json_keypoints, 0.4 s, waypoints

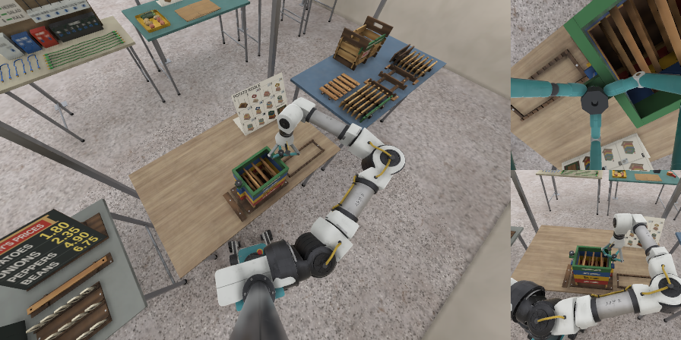R 516 -274 254, 0 0 -100, 66 75 0, 26, tips 0 -19 166, 16 9 166, -18 10 167. Base. Camera 96 -26 1053, 42 -11 -90, -26 -97 0
{"arm": {"points": [515.8, -274.2, 374.2, 500.6, -291.4, 254.2, 530.8, -256.8, 254.2], "thumb": [0.0, -19.1, 166.3], "index": [15.6, 8.8, 166.2], "middle": [-18.3, 10.4, 166.8]}, "base": [0.0, 0.0, 0.000]}

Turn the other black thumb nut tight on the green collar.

{"arm": {"points": [518.2, -274.6, 374.9, 503.8, -292.7, 254.9, 532.2, -256.0, 254.9], "thumb": [0.0, -20.2, 166.5], "index": [16.5, 9.3, 167.0], "middle": [-18.8, 10.5, 167.7]}, "base": [0.1, -0.1, 0.000]}
